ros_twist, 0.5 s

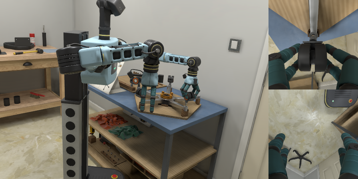R 324 -402 1059, 0 0 -100, 0 100 0, 112, tips 19 -66 131, 19 66 131, -19 66 131, -19 -66 131. L 593 136 927, 1 -6 -100, 90 44 -2, 42, tips 18 28 130, 19 -30 131, -19 -30 131, -19 29 131. Base. Camera 317 -1283 1398, -6 95 -31, 99 8 7

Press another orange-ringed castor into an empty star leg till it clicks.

right_twist: {linear: {x: 0.000, y: 0.000, z: 0.000}, angular: {x: 0.00, y: 0.00, z: 0.00}}
right_gripper: {position: 0.112}
right_thumb: {thumb_x: 0.000, thumb_y: 0.000, thumb_z: 0.000}
right_index: {index_x: 0.000, index_y: 0.000, index_z: 0.000}
right_middle: {middle_x: 0.000, middle_y: 0.000, middle_z: 0.000}
right_ring: {ring_x: 0.000, ring_y: 0.000, ring_z: 0.000}
left_twist: {linear: {x: -0.001, y: 0.001, z: -0.022}, angular: {x: 0.00, y: 0.00, z: 0.00}}
left_gripper: {position: 0.027}
left_thumb: {thumb_x: 0.000, thumb_y: 0.000, thumb_z: 0.000}
left_index: {index_x: 0.000, index_y: 0.000, index_z: 0.000}
left_middle: {middle_x: 0.000, middle_y: 0.000, middle_z: 0.000}
left_ring: {ring_x: 0.000, ring_y: 0.000, ring_z: 0.000}
cmd_vel: {linear: {x: 0.000, y: 0.000}, angular: {z: 0.000}}
